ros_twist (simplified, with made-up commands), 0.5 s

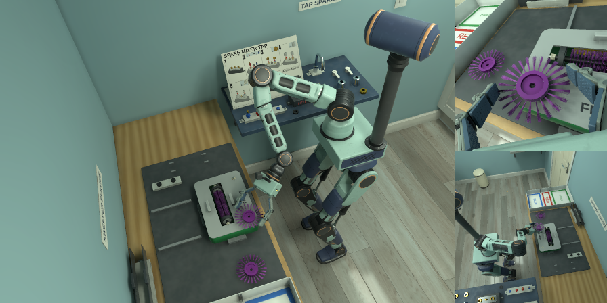R 529 219 94, 73 42 -54, 50 -87 1, 121. Base. Camera 726 1076 1490, -11 -66 -74, -95 28 -10

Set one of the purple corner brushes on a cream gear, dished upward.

twist: {linear: {x: 0.000, y: 0.000, z: -0.017}, angular: {x: 0.00, y: 0.00, z: 0.00}}
gripper: {position: 0.117}
cmd_vel: {linear: {x: 0.000, y: 0.000}, angular: {z: 0.000}}
